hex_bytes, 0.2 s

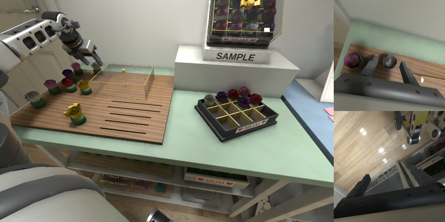R 401 250 -122, 0 100 0, -85 0 53, 110. L -353 268 637, 7 86 50, 99 0 -14, 60. Base. Head 32 42. Camera 343, 0 68 74, 100 0 0

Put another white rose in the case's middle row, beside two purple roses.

8008008008008008000007C97F986080080080073C800800800800800
